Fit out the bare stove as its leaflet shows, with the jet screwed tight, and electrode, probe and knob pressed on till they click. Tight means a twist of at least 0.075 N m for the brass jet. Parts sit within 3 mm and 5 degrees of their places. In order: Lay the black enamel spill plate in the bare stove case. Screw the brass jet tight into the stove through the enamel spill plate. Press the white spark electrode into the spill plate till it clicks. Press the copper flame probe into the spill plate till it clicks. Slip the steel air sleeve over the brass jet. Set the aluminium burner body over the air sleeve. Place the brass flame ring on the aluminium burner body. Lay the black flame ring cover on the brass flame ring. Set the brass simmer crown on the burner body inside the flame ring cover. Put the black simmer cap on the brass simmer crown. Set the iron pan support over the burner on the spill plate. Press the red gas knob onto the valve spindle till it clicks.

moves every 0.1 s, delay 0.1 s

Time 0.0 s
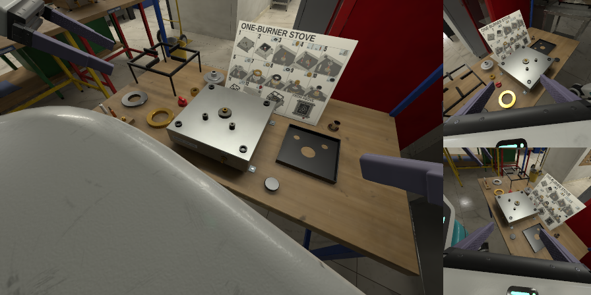C554 R548531280468568567587493549128e619532202 L433548358572564525535497406128e371526270

hold
B500500502
B500500507
B500500515
B500500523
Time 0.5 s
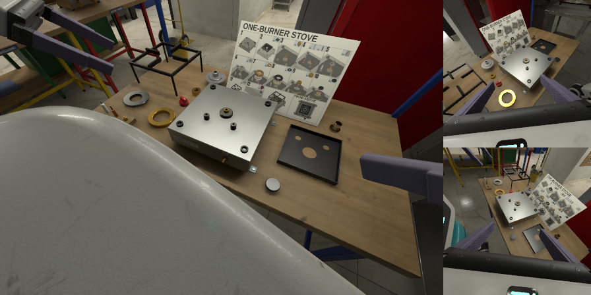C554 R548531280468567567587493549128e618532201 L433548358572564525535497406128e371526271

L499500500 B500500530
B500500537
B500500544
R499500501 B500500550
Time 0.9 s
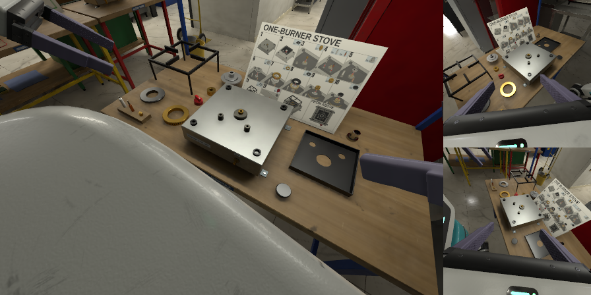C554 R548531280468568566587493549128e618532199 L433548358572564525535497406128e372526272

L499500500 B500500556
B500500561
B500500566
L500500499 B500500570
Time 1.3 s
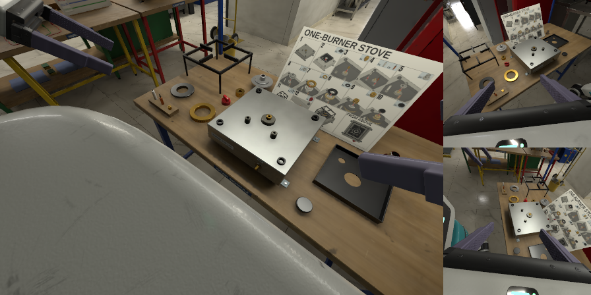C554 R548531280468568566587493549128e618532199 L432548358572564525535497406128e373526273

B500500574
B500500578
B500500581
L499500500 B500500582
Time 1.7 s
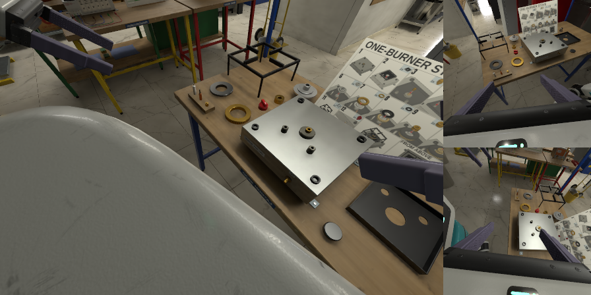C554 R548531280468568566587493549128e618532198 L432548358572564525535497406128e373526273

B500500583
B500500583
B500500583
B500500582
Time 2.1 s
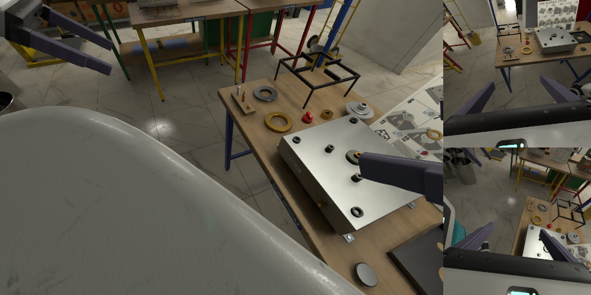C554 R548531280468568566587493549128e618532198 L432548358572564525535497406128e373526273

B500500581
B500500578
B500500575
L501500500 B500500572
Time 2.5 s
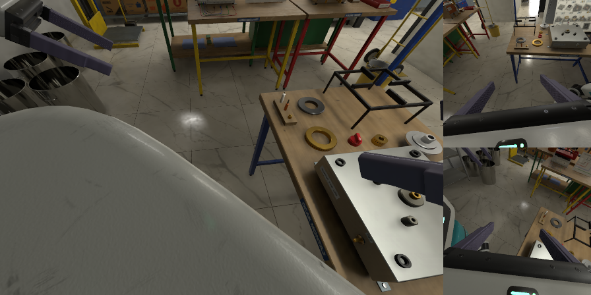C554 R548531280468568566587493549128e618532198 L432548358572564525535497406128e373526273

B500500568
B500500563
B500500557
B500500552
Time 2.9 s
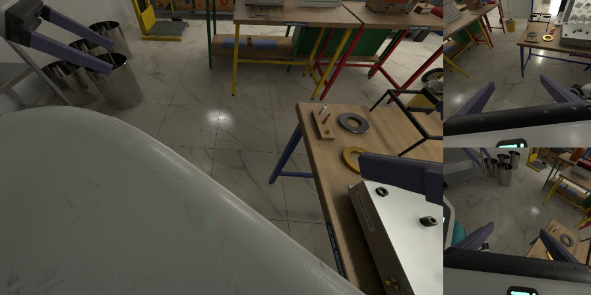C554 R548531280468568566587493549128e618532199 L432548358572564525535497406128e372526272

B500500546
L501500500 B500500539
B500500532
R501500499 B500500525
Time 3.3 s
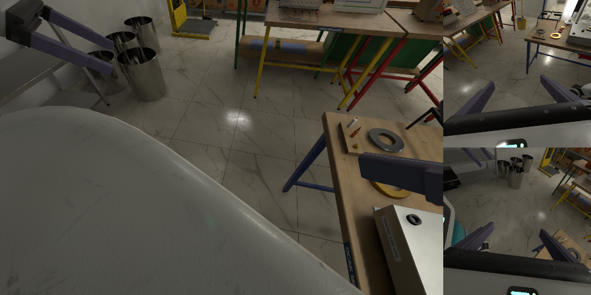C554 R548531280468568566587493549128e618532200 L433548358572564525535497406128e372526271

B500500517
L501500501 B500500509
B502500503
B510500500
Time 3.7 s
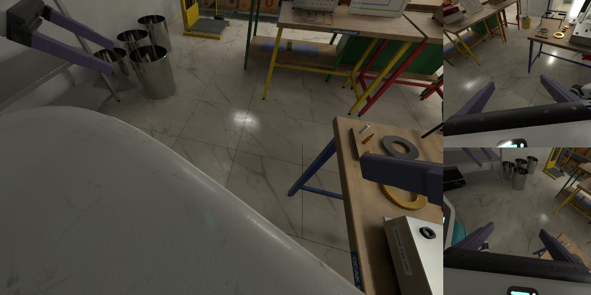C554 R548531280468568566587493549128e619532202 L433548358572564525535497406128e371526270

B524500500
B538500500
B548500500
B556500500
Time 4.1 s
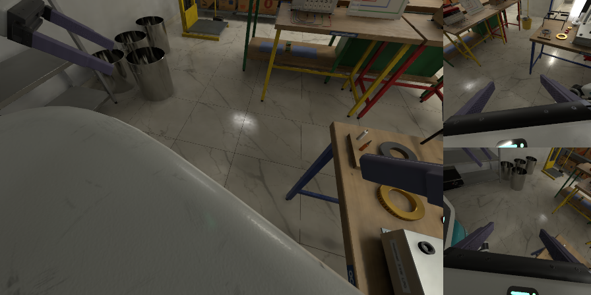C554 R548531280468567567587493548128e617532200 L433548358572564525535497406128e370526268

B560500501
B561500501
B558500500
B553500500
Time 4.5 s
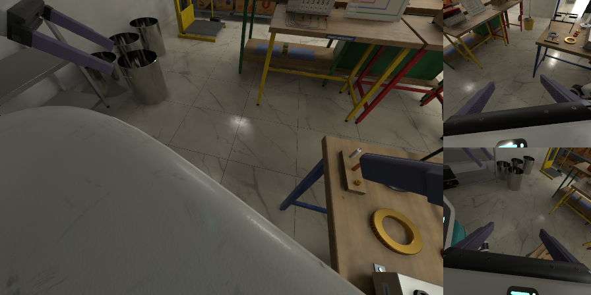C554 R548531280468568566587493549128e616532199 L433548358572564525535497406128e369526267

B543500500
B532500500
B518500500
B506500499
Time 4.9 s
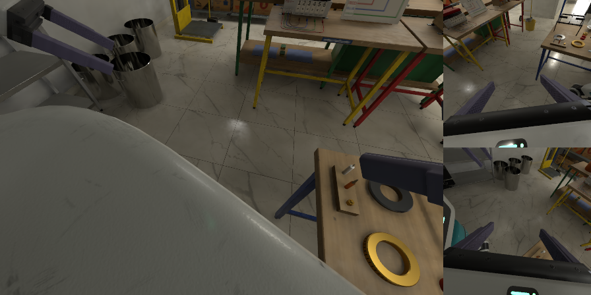C554 R548531280468568566587494549128e618532200 L433548358572565525535497406128e370526269

B499500494
B498500486
B500500476
L502500501 B501500468
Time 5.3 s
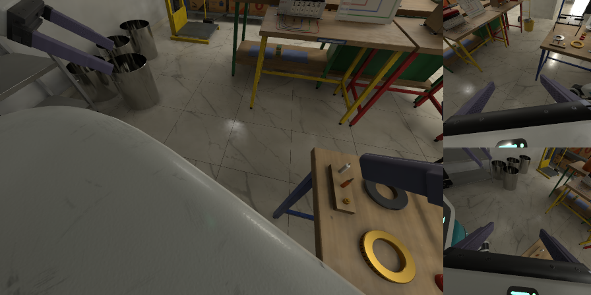C554 R548531280468568566587493549128e619532203 L433548358572564525535497406128e371526269

R501500500 B501500460
L501500500 B500500453
B500500446
B500500440
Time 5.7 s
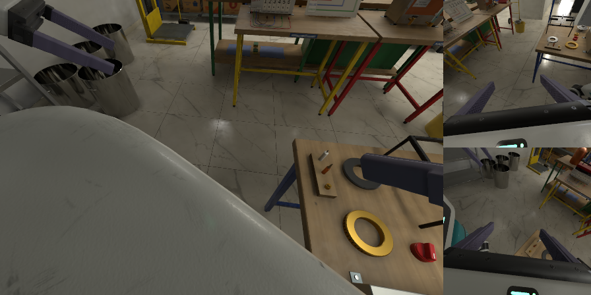C554 R548531280468568567587493549128e619532204 L433548358572564525535497406128e370526268

B501500435
L501500500 B500500430
R501500499 B500500425
B500500422
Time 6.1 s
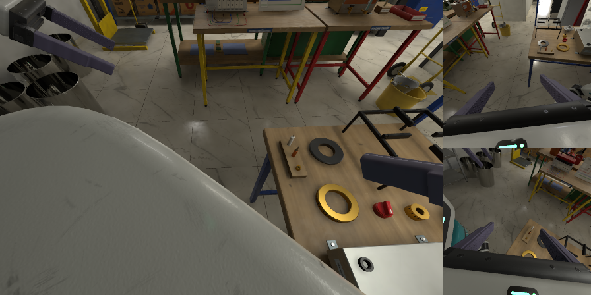C554 R548531279468568566587493549128e619532205 L433548358572564525535497406128e370526267

B500500420
B500500419
B500500418
B500500418
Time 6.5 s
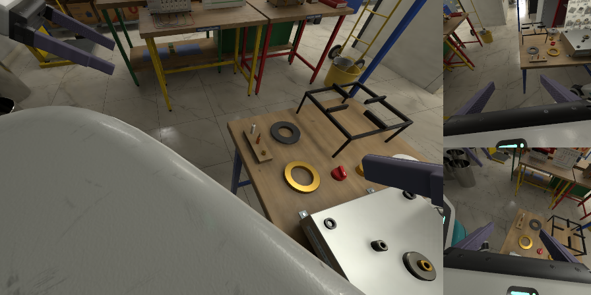C554 R548531279468567567587493549128e619532205 L433548358572564525535497406128e370526267

B500500420
B500500422
B500500425
B500500429
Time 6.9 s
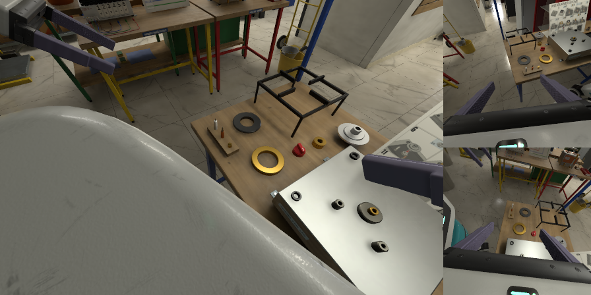C554 R548531279468567567587493549128e619532205 L433548358572564525535497406128e370526267

B500500434
B500500439
B500500446
R499500501 L499500500 B500500453
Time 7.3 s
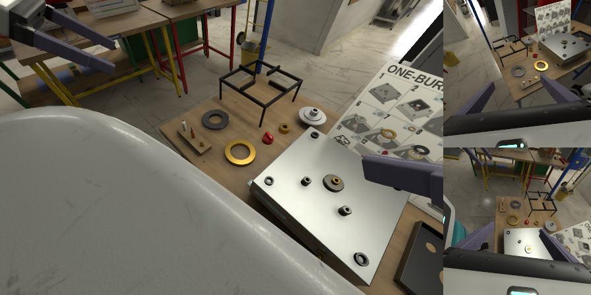C554 R548531279468567567587493549128e619532204 L433548358572565525535497406128e370526268

B500500460
B500500467
B500500476
L499500499 B500500484
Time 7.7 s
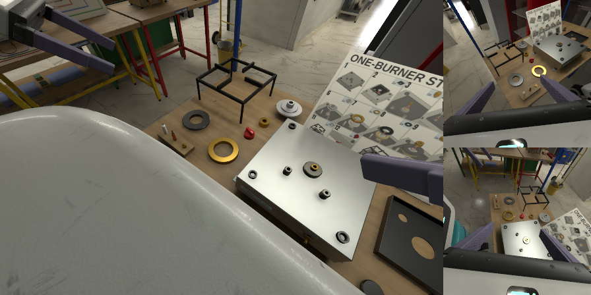C554 R548531280468567567587493549128e619532203 L433548358572565525535497406128e371526269

L498500499
hold
hold
hold
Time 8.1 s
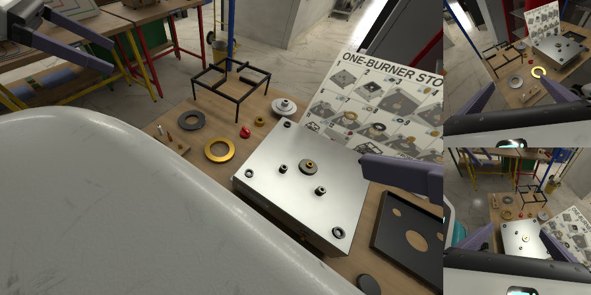C554 R548531280468567567587493549128e619532201 L433548358572564525535497406128e371526270

hold
R509505506500506500460 L511500501
R520512513500512500460 L524499502501500499500
R531518519501518500460 L537499503501499498500
R539522523501522500500 L544499503501499498500
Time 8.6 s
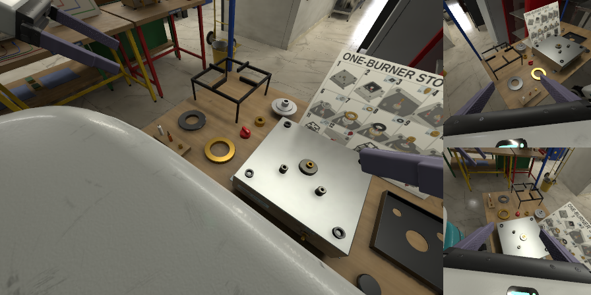C554 R552534282474568569591493541128e619532200 L438548358573564525535497406128e371526271

R542524525501524500460 L549498503502499498500
R544525526501526500460 L551498504502499498500
R544525526501527500462 L551498504502499498500
R544525525501526500500 L551498504502500497500
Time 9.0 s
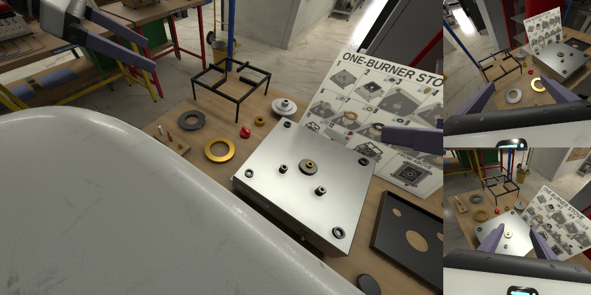C554 R570544293499567574600494507061e619536199 L458548360574562528537498407128e372523277

R544526524501527500500 L551498504502500497500
R545526522502528500500 L551498504502499498500e509498535
R544527518502528500500 L549498504502499498500
R544529514501529499500 L545498504502499497500
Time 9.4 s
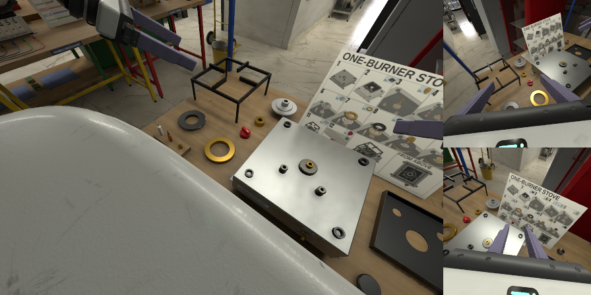C554 R589555303528566570594494468044e617541206 L481547361575559530537499407128e375521291

R541530510501531499500 L536498503
R538530506501531500500e493499524 L525499502
R535529501501530500500e495487521 L512499502
R534527497502530500500e494484521
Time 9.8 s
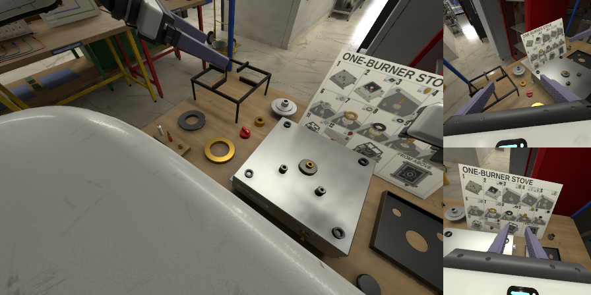C554 R607568307555565552571495430044e614544215 L496546362576557531538500407128e381522304

R531528494501530500500e492485523
R529529491501530500500e490483525 L500500500500500499500
R526529488501530500500e489486524
R525528486501530500500e486489526
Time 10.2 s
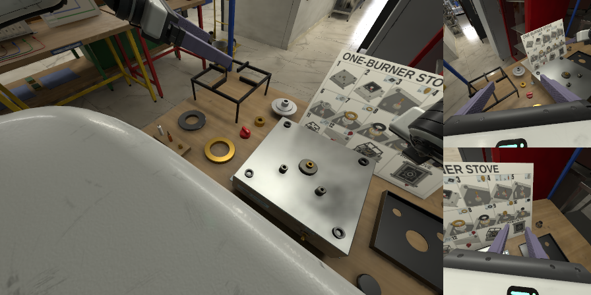C554 R621581305573564523533497406044e611537225 L497546362577556531538500408128e381522305

R523528484501530501500e485493525
R521528483502530501500e485496523
R519530480502530500500e485508520
R518529479501529500500e485517518
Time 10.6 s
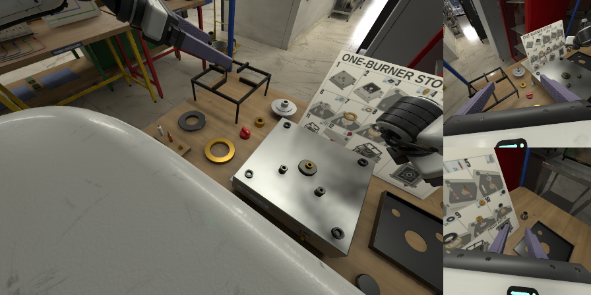C554 R631594298576565490488498401044e605534236 L497547362577556532538500408128e381522305

R517529479501528501500
R515526481501526501500
R510520485501520500500
R507514489501513500500
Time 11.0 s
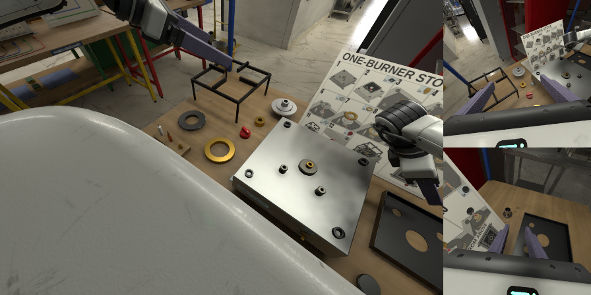C554 R638606289564565460448499415044e598542243 L497546362577556532538500408128e381522305

R504507494501507500500
hold
hold
hold
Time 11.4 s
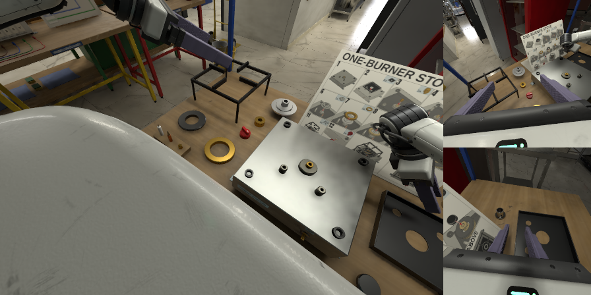C554 R640610286558566452437500423044e595545246 L497546362577556531538500408128e381522305

hold
hold
hold
R502506499
R505513496
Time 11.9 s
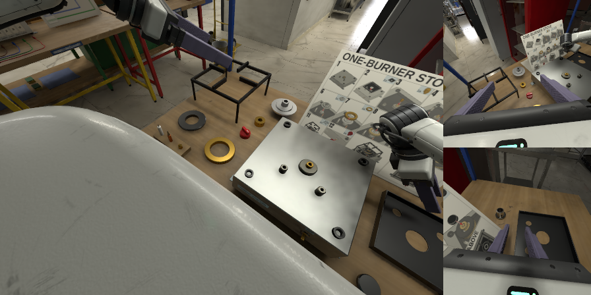C554 R640610286559566453437500422044e595545246 L497546362577556531538500408128e381522305

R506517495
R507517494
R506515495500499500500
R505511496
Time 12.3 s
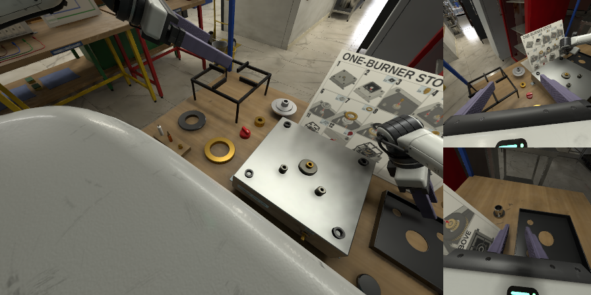C554 R643617283558566452437500422044e595548245 L497546362577556531538500408128e381522305

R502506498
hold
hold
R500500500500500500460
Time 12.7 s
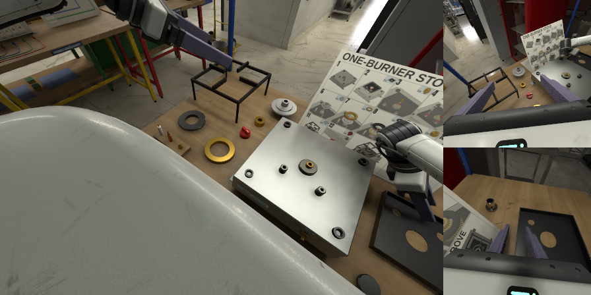C554 R644619283559566453437500422044e595550244 L497546362577556531538500408128e381522305

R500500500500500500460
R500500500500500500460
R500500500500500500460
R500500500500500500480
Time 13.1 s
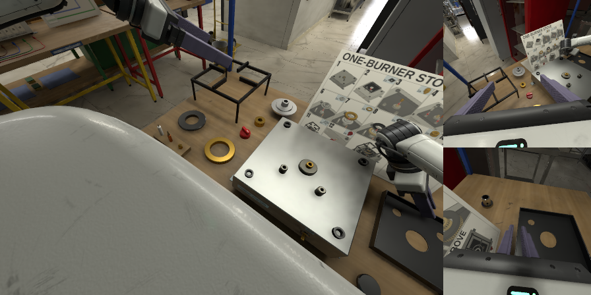C554 R644619283559566453437500422009e595550244 L497546362577556531538500408128e381522305

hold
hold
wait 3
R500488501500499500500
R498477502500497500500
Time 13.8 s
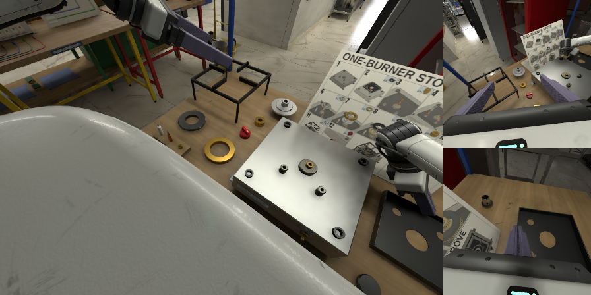C554 R643619283559566453437500422002e595550244 L497546362577556531538500408128e381522305

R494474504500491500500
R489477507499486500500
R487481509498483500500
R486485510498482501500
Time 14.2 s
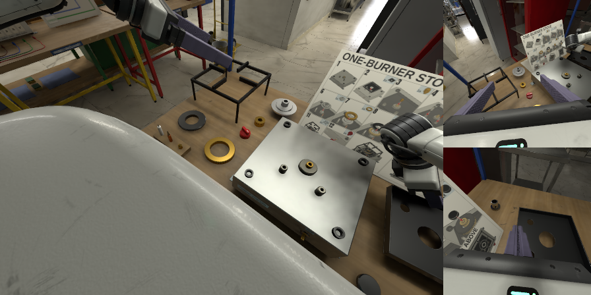C554 R640608285566565464451502413002e602543239 L497546362577556531538500408128e381522305

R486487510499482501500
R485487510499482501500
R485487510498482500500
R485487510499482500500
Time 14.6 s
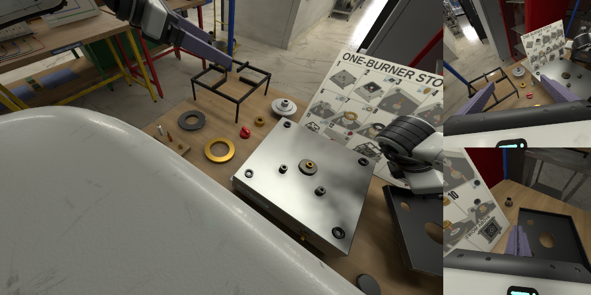C554 R634603290574566484478501402002e607538233 L497546362577556531538500408128e381522305

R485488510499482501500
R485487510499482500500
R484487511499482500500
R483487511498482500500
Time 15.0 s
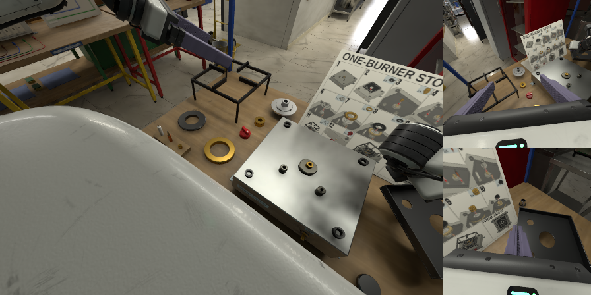C554 R628598295575565505506501400002e610534228 L497546362577556531538500408128e381522305

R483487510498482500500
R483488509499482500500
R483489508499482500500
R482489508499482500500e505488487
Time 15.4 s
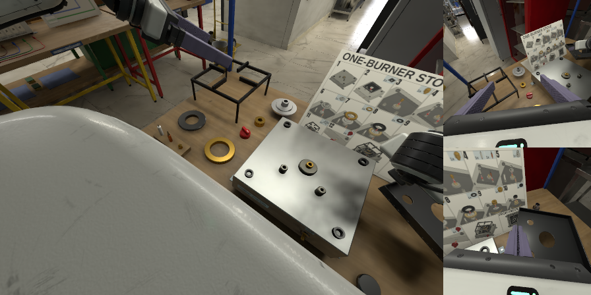C554 R620592299571566525533500406002e613530223 L497546362577556531538500408128e381522305

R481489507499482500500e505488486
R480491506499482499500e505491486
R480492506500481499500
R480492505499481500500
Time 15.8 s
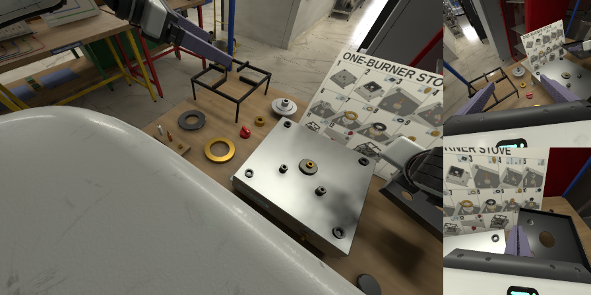C554 R612588303561566544559500419002e615525216 L497546362577556531538500408128e381522305

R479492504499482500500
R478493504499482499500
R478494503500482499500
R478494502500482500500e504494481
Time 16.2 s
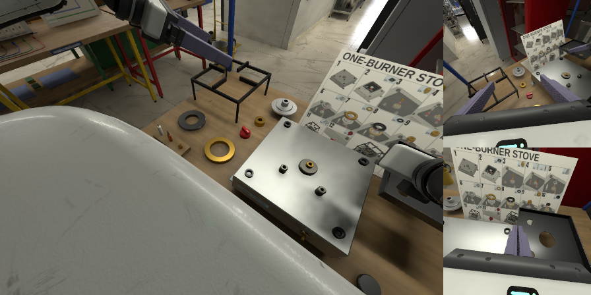C554 R603585305546566559579500439002e617524208 L497546362577556531538500408128e381522305

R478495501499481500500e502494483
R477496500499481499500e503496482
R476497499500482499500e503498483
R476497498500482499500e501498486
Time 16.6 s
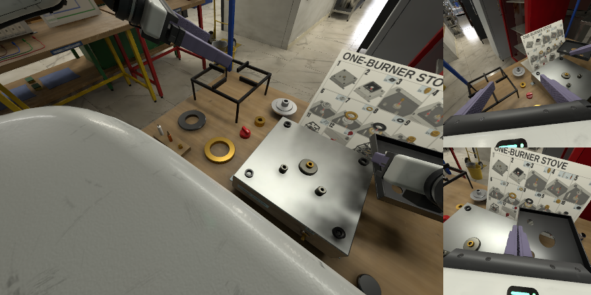C554 R593583305527566570593500464002e618522200 L497546362577556531538500408128e381522305

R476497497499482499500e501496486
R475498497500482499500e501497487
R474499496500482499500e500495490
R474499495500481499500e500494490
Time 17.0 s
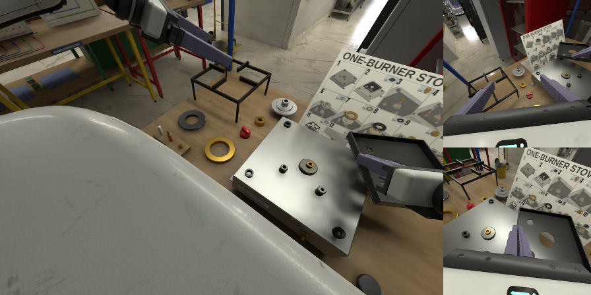C554 R582583304507566575600500491002e619522194 L497546362577556531538500408128e381522305

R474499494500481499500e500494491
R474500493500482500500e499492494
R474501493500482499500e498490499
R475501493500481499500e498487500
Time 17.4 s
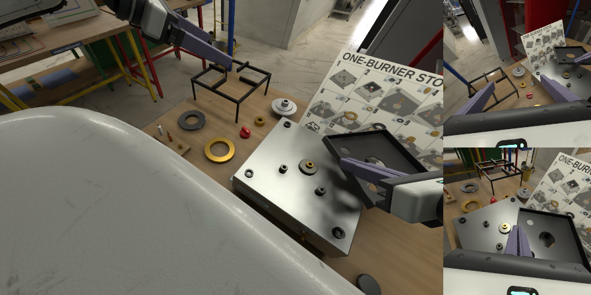C554 R570583302485566574598501519002e618519190 L497546362577556531538500408128e381522305

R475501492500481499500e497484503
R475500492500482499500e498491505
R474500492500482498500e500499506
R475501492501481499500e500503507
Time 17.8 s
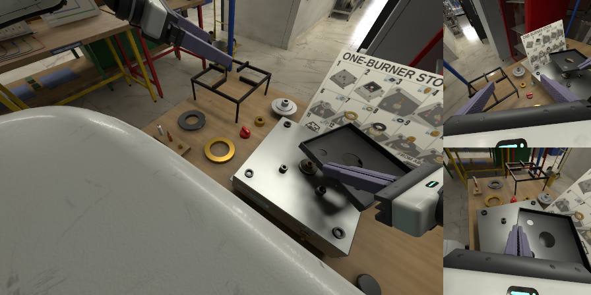C554 R559584298465566566589501546002e617514192 L497546362577556531538500408128e381522305

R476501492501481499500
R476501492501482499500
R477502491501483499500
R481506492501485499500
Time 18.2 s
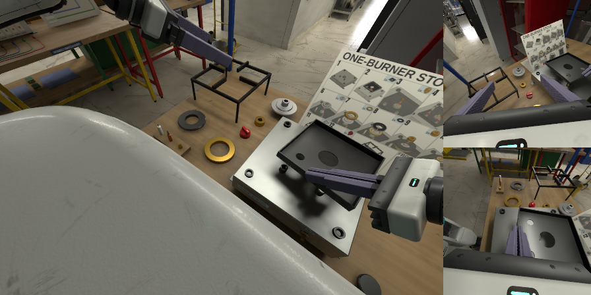C554 R548585295448566554573501569002e618518195 L497546362577556531538500408128e381522305

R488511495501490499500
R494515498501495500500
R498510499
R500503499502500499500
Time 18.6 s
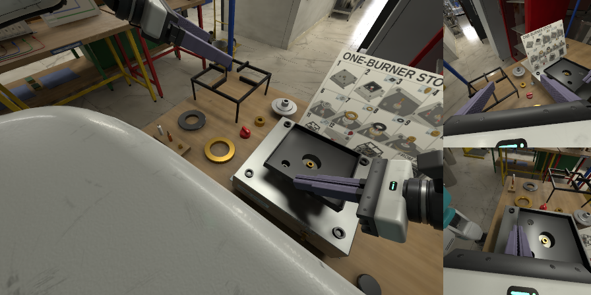C554 R543590293441566547563501578002e619524199 L497546362577556531538500408128e381522305

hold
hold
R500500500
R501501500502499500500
